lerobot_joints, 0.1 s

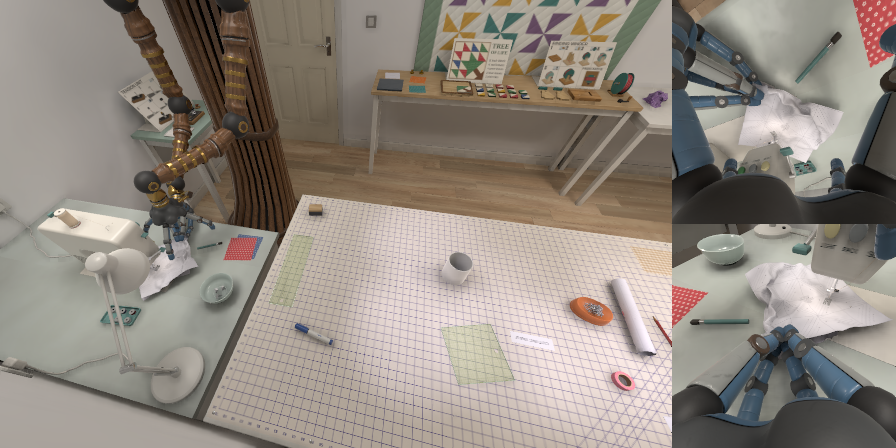R joints 13 -7 -24 68 101 -14 24, 636 -28 835, 81 42 -41, 7 -76 -65, 0, tips 0 -9 183, 12 -2 184, -2 8 183, -14 1 182. L joints -4 20 -20 74 9 -90 -45, 661 37 919, 2 -5 -100, -36 93 -5, 195, tips 0 137 159, 138 0 162, 0 -139 162, -138 0 162. Torso joints 652. Base. Camera 1219 893 1811, -63 -17 -76, -23 97 -4
{"right_j1.pos": 13.2, "right_j2.pos": -7.0, "right_j3.pos": -24.0, "right_j4.pos": 68.3, "right_j5.pos": 100.9, "right_j6.pos": -14.2, "right_j7.pos": 24.1, "right_grip.pos": 0, "right_thumb_x.pos": 0.0, "right_thumb_y.pos": -9.0, "right_thumb_z.pos": 182.6, "right_index_x.pos": 11.6, "right_index_y.pos": -1.5, "right_index_z.pos": 184.3, "right_middle_x.pos": -1.9, "right_middle_y.pos": 8.1, "right_middle_z.pos": 182.8, "right_ring_x.pos": -14.4, "right_ring_y.pos": 1.0, "right_ring_z.pos": 181.9, "left_j1.pos": -4.4, "left_j2.pos": 20.2, "left_j3.pos": -19.9, "left_j4.pos": 73.8, "left_j5.pos": 8.8, "left_j6.pos": -90.4, "left_j7.pos": -45.2, "left_grip.pos": 100, "left_thumb_x.pos": 0.0, "left_thumb_y.pos": 136.5, "left_thumb_z.pos": 158.6, "left_index_x.pos": 138.5, "left_index_y.pos": 0.0, "left_index_z.pos": 161.7, "left_middle_x.pos": 0.0, "left_middle_y.pos": -138.7, "left_middle_z.pos": 161.7, "left_ring_x.pos": -138.1, "left_ring_y.pos": 0.0, "left_ring_z.pos": 161.9, "t1.pos": 652.3, "forward.pos": 0.0, "left.pos": 0.0, "turn_left.pos": 0.0}

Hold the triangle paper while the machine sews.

{"right_j1.pos": 13.4, "right_j2.pos": -6.9, "right_j3.pos": -24.6, "right_j4.pos": 68.1, "right_j5.pos": 102.3, "right_j6.pos": -13.4, "right_j7.pos": 23.0, "right_grip.pos": 0, "right_thumb_x.pos": 0.0, "right_thumb_y.pos": 6.2, "right_thumb_z.pos": 174.5, "right_index_x.pos": -11.3, "right_index_y.pos": 0.1, "right_index_z.pos": 173.2, "right_middle_x.pos": 0.0, "right_middle_y.pos": -12.9, "right_middle_z.pos": 171.7, "right_ring_x.pos": 5.2, "right_ring_y.pos": 0.4, "right_ring_z.pos": 170.6, "left_j1.pos": -4.4, "left_j2.pos": 20.2, "left_j3.pos": -19.8, "left_j4.pos": 73.8, "left_j5.pos": 8.8, "left_j6.pos": -90.4, "left_j7.pos": -45.2, "left_grip.pos": 100, "left_thumb_x.pos": 0.0, "left_thumb_y.pos": 137.1, "left_thumb_z.pos": 158.2, "left_index_x.pos": 138.8, "left_index_y.pos": 0.1, "left_index_z.pos": 161.1, "left_middle_x.pos": 0.1, "left_middle_y.pos": -138.6, "left_middle_z.pos": 161.8, "left_ring_x.pos": -138.3, "left_ring_y.pos": 0.0, "left_ring_z.pos": 161.7, "t1.pos": 652.3, "forward.pos": 0.1, "left.pos": 0.0, "turn_left.pos": 0.0}
